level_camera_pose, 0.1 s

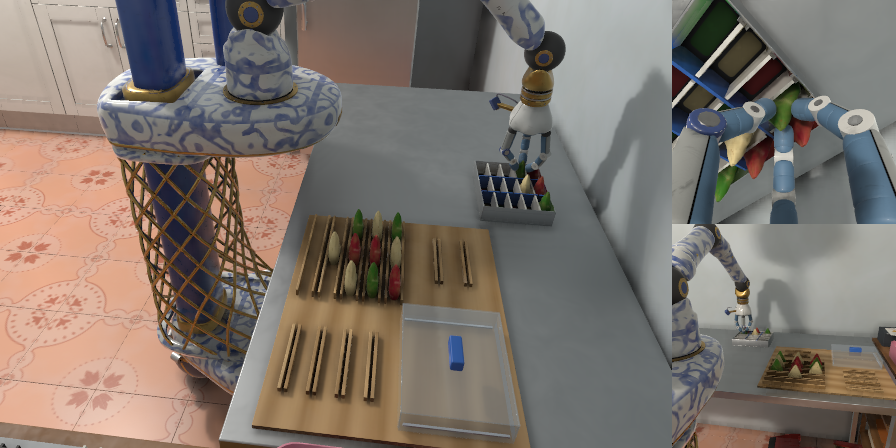R 423 574 1012, 7 100 4, 98 -8 20, 17, tips 0 -17 147, 14 8 147, -14 8 147. Base. Camera 629, 1 60 80, 100 -2 0
R606643503507600504598492520017t500500500i500500500m500500500 B500500500

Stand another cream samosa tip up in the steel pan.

R605638502507600504598492520017
